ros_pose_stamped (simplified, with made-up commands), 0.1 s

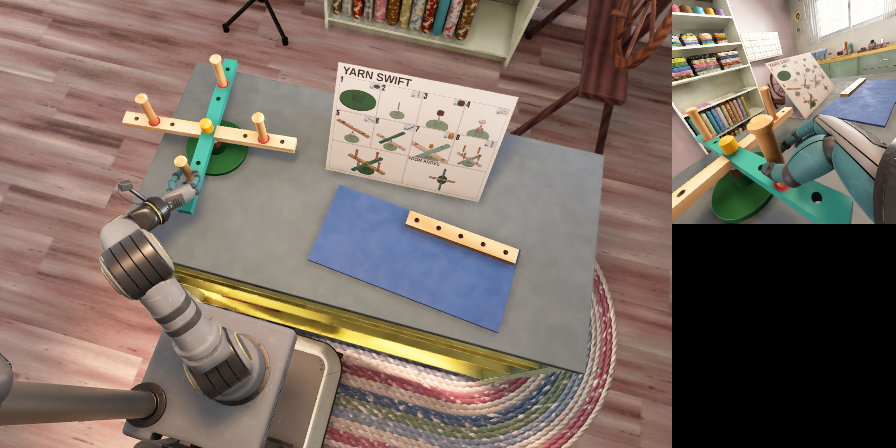R 449 253 141, 81 30 -50, 35 -94 1, 11, tips 19 22 104, 15 55 106, 5 38 52. Base. Camera 44 -230 1184, 34 10 -94, 27 -96 0
pose: {position: {x: 0.4489, y: 0.2534, z: 0.1412}, orientation: {x: -0.851, y: -0.156, z: -0.493, w: 0.086}}
gripper: {position: 0.0111}
thumb: {thumb_x: 0.0187, thumb_y: 0.0225, thumb_z: 0.1043}
index: {index_x: 0.0151, index_y: 0.0546, index_z: 0.1060}
middle: {middle_x: 0.0051, middle_y: 0.0378, middle_z: 0.0523}
base: {forward: 0.0000, left: 0.0000, turn_left: 0.000}

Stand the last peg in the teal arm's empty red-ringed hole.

pose: {position: {x: 0.4503, y: 0.2536, z: 0.1445}, orientation: {x: -0.856, y: -0.154, z: -0.485, w: 0.090}}
gripper: {position: 0.0187}
thumb: {thumb_x: 0.0168, thumb_y: 0.0160, thumb_z: 0.1044}
index: {index_x: 0.0156, index_y: 0.0622, index_z: 0.1055}
middle: {middle_x: 0.0051, middle_y: 0.0373, middle_z: 0.0558}
base: {forward: 0.0001, left: 0.0001, turn_left: 0.000}
